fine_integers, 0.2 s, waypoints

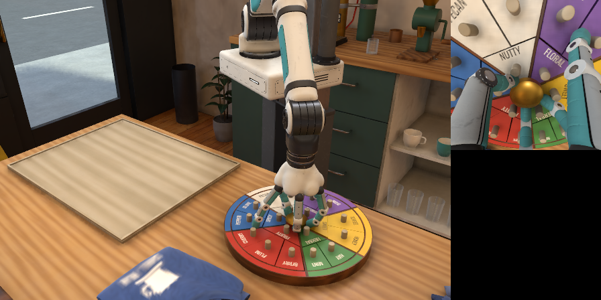R 314 566 42, 0 -1 -100, -1 100 -1, 43, tips 0 -30 146, 95 -31 143, 18 24 146, -17 23 146, -90 -29 145. Base. Camera 803 1179 637, -40 -79 -47, -88 47 -3
31435,56583,4243,-102,31395,-109,4321,0,-2966,14580,9522,-3082,14305,1812,2425,14585,-1683,2347,14578,-9004,-2918,14492,0,0,0

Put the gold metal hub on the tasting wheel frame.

31461,56579,4261,-116,31387,-110,2890,0,-2566,14480,9622,-3082,14205,1612,2125,14485,-1483,2047,14478,-8973,-2897,14509,0,2,0
